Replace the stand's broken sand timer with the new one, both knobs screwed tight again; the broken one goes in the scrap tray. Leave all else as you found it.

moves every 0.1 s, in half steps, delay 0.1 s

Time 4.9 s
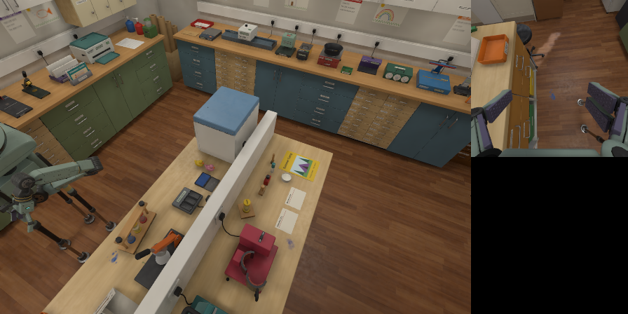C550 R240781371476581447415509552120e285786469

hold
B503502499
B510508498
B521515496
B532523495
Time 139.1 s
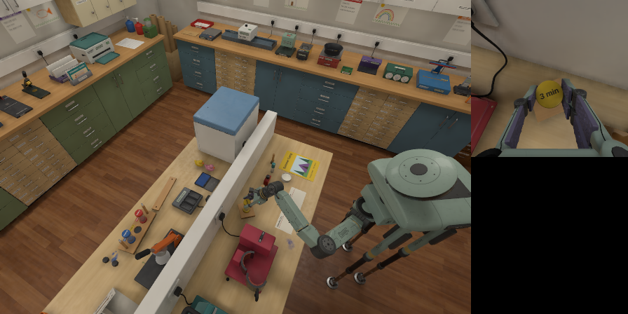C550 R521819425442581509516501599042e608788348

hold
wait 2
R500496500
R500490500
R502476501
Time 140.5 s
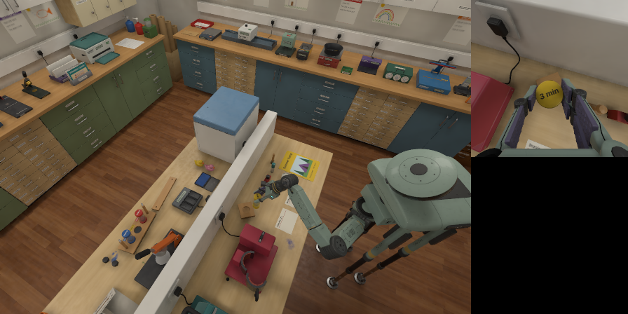C550 R537796421442581509517501599042e617778342

R607474475
R610480474
R610486474
R612490473e551506459
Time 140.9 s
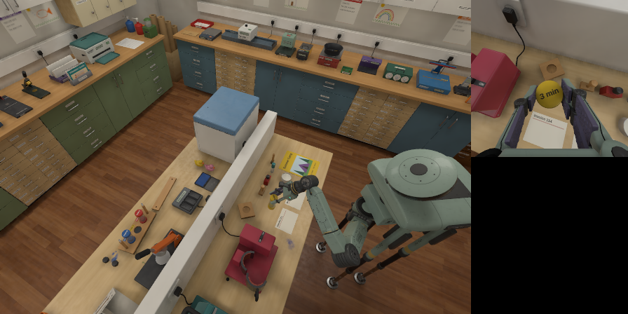C550 R560790415442581510517500599042e628775333

R612492473e550510463
R615494471e553510464
R612498473e552510468
R607498475
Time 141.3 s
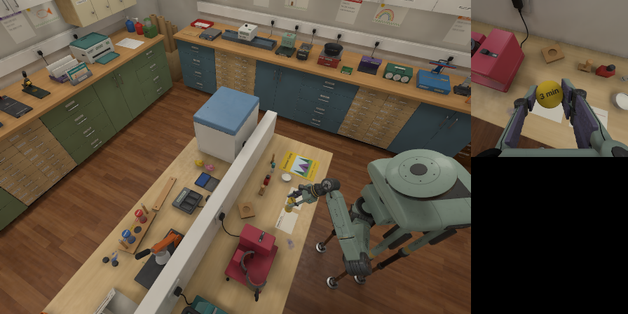C550 R584788410441580510517500599042e640777324

R601500475e561502471
R574500482e566490477
R549500488e552490485
R523502496e524496494
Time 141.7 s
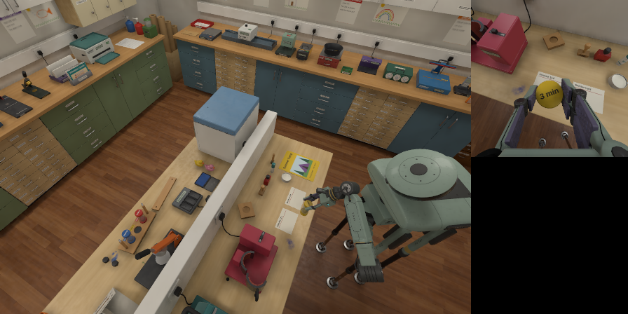C550 R604787405441580510517500599042e652777318

R507502498501502498500e508502496
Re500502500
hold
hold
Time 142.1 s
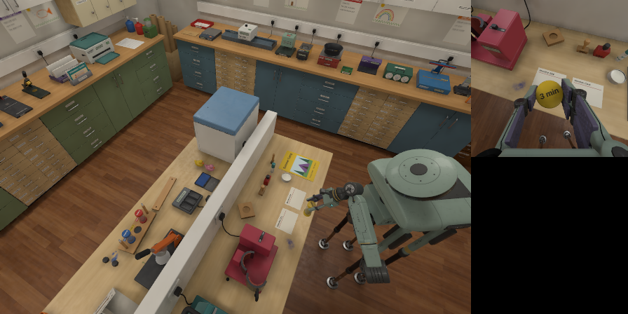C550 R607788404442581510517500598042e656777318

B497498500
B494494498
B489490497
B484486495
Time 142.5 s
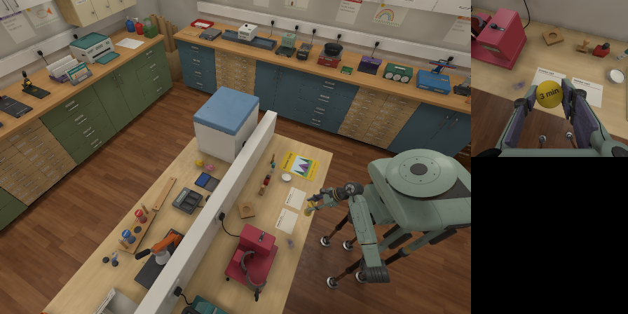C550 R607788405443581510518500598042e656777319

B480482494
B476479493
B472476492
B468472491
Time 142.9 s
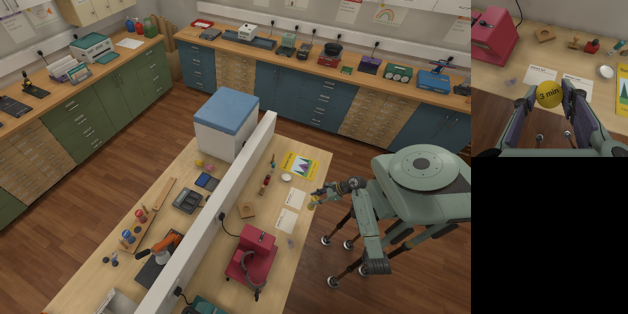C550 R615788415443581511519500598042e662777328

B465469490
B461466489
B458464488
B456462488
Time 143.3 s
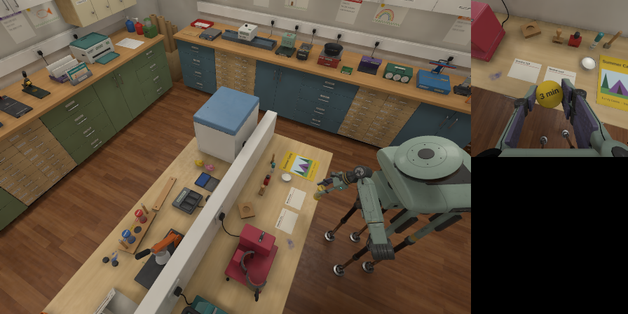C550 R629788433443581513522500598042e674777344

B454460487
B452458486
B450456486
B449455486
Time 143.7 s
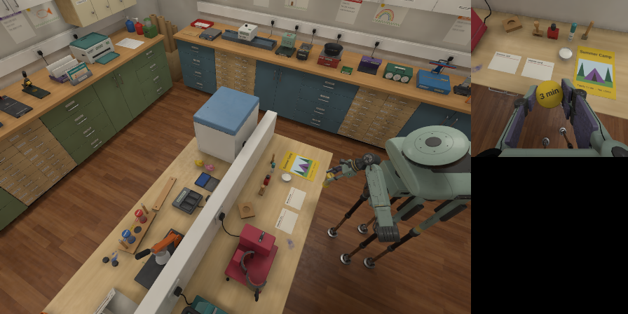C550 R648788455444581515526500597042e689777365

B448455485
B448455485
B448455485
B449455485
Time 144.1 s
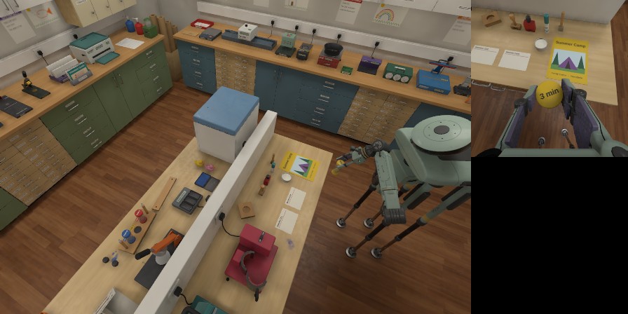C550 R670788480444581517530500595042e708777388

B449456485
B452458487
B454460487
B455461487
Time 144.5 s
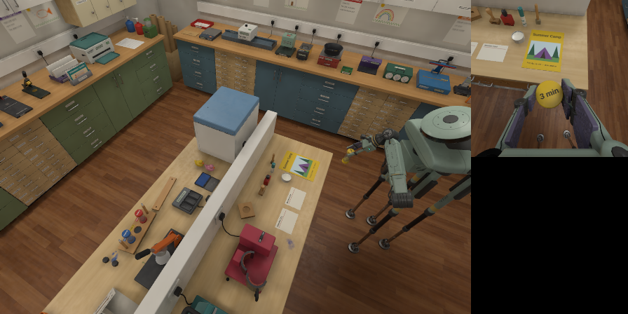C550 R693787503445581520534500594042e727777409

B457463488
B461465489
B464468490
B468472491
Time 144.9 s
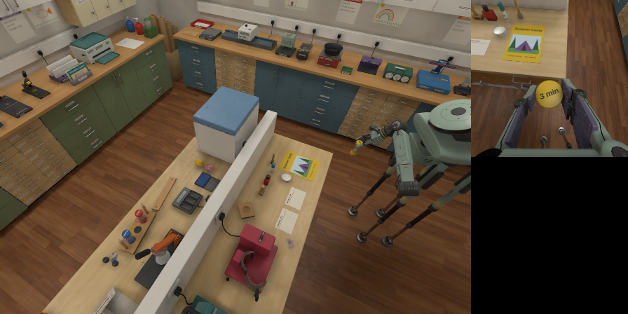C550 R714788521446581522537500593042e744777427

B471475492
B476479493
B480482494
B483485495
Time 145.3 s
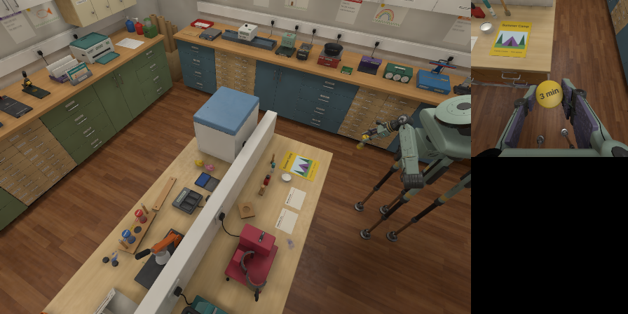C550 R728787534446581523539500592042e756777438

B488489496
B493494498
hold
B502497498
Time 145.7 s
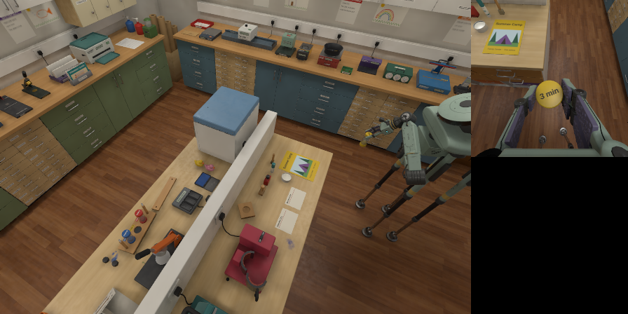C550 R734787539446581524540500591042e761777443

B506493496
B509488493
B513484490
B517479488
